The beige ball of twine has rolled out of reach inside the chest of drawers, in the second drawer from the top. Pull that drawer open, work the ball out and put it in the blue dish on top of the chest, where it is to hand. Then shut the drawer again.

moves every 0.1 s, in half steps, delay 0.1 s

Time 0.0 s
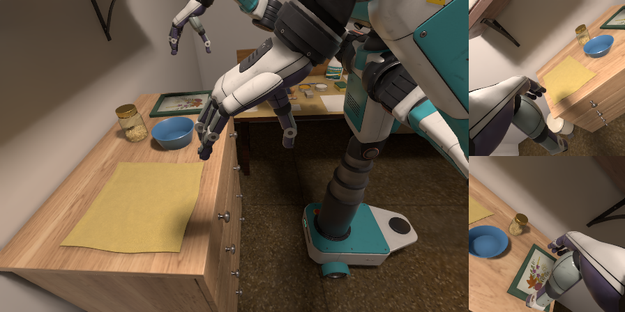C540 R461543438500600500400500507093t515490622i521603619m504605623r487605619l472601598e530532496 L499544314500600500600500492093t515510622i521397619m504395623r487394619l472398598e579551287

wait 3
Le494506500
hold
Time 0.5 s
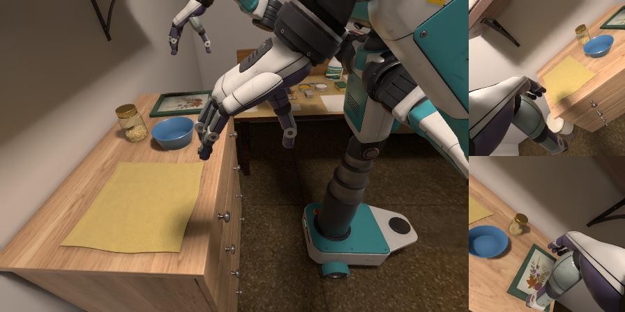C540 R461543438500600500400500507093t515490622i521603619m504605623r487605619l472601598e530532496 L499544314500600500600500493093t515510622i521397619m504395623r487394619l472398598e578552287

R502498500 Le490508499
L502496500
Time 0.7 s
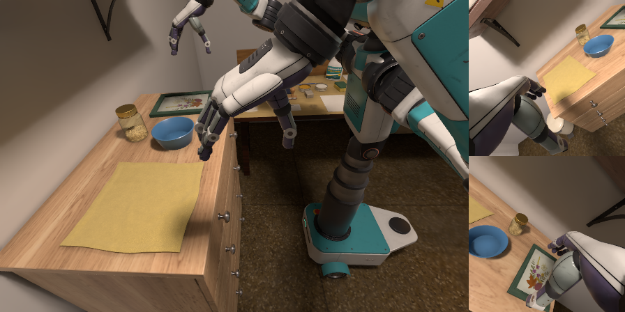C540 R461543438500600500400500507093t515490622i521603619m504605623r487605619l472601598e530532496 L499545313500600500600500493093t515510622i521397619m504395623r487394619l472398598e578552287

Lt500499500i500501500m500501500r500501500e490508499
R500500500 L506510500498502504500t500496500i500504501m500504500r500504500l500503502
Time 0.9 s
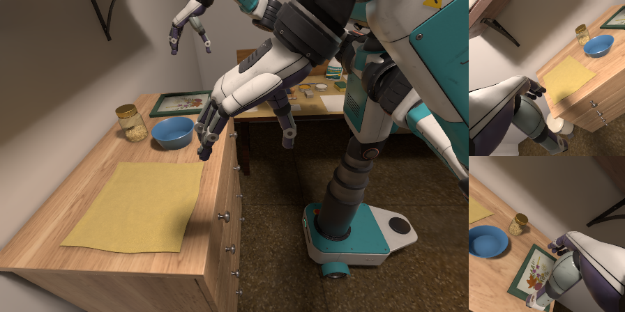C540 R461543438500600500400500507093t515490622i521603619m504605623r487605619l472601598e530532496 L499544313500600500600500493093t515510622i521397619m504395623r487394619l472398598e577553287

L510530501496506506500t500493500i500506502m500508500r500507500l500505503
L518550497491512511500t500490500i500509503m500510500r500510500l500507504
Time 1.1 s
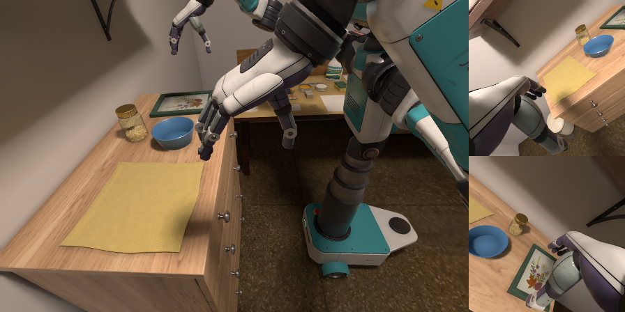C540 R461543438500600500400500507093t515490622i521603619m504605623r487605619l472601598e530532496 L499545314499600499600501492093t515509622i521398619m504396623r488396620l472399599e577554287

L524570498487518515500t500489500m500511500r500511500l501508504
L530588498487520519500t500489500i500507502m500511500r500511500l501509504e625510492
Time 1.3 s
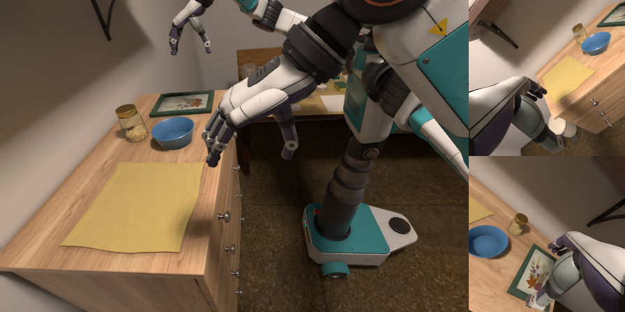C540 R461543438500600500400500507093t515490622i521603619m504605623r487605619l472601598e530532496 L502553313493600495599506486082t515501622i521404621m504404623r488403620l472404602e590557284

L530596498485522521500t500488500i500508501m500511500r500511500l501509503
L532600498484524523500i500510501m500505500r500504500l500504501
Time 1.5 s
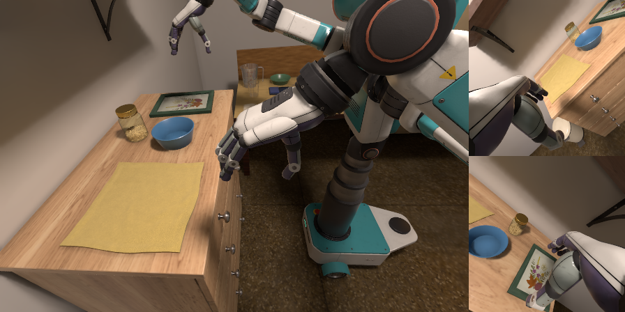C540 R461543437500600500400500507093t515490622i521603619m504605623r487605619l472601598e530532496 L505563313486598490597512478070t515495622i521408622m504411623r488410620l472410604e604558284

L530602500484524523500i500504501m500505500r500504500l500503501
L526600502484524523500t500501500i500504500r500503500l499500500
